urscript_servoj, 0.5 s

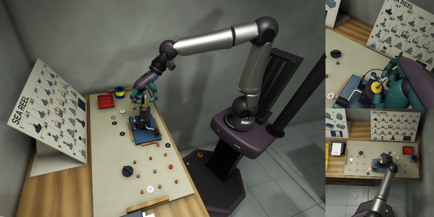R joints 52 11 14 96 28 46 -29, 492 -231 1035, 6 25 -97, 94 -34 -3, 21, tips 17 22 106, 17 72 107, 7 44 72, -10 40 63, -22 40 56. Torso joints 576. Base. Camera 809 232 1484, -52 -57 -64, -79 61 9
servoj([0.9128, 0.1960, 0.2454, 1.6689, 0.4938, 0.8105, -0.5064])
rq_move(198)
set_thumb([0.017, 0.022, 0.106])
set_index([0.017, 0.072, 0.107])
set_middle([0.007, 0.044, 0.072])
set_ring([-0.010, 0.040, 0.063])
set_little([-0.022, 0.040, 0.056])
set_torso([0.576])
set_base([0.000, 0.000, 0.0000])

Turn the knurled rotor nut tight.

servoj([0.9059, 0.1731, 0.2345, 1.6002, 0.4671, 0.8928, -0.4565])
set_thumb([0.016, 0.022, 0.106])
set_index([0.016, 0.072, 0.107])
set_middle([0.007, 0.044, 0.073])
set_ring([-0.010, 0.040, 0.065])
set_little([-0.022, 0.040, 0.059])
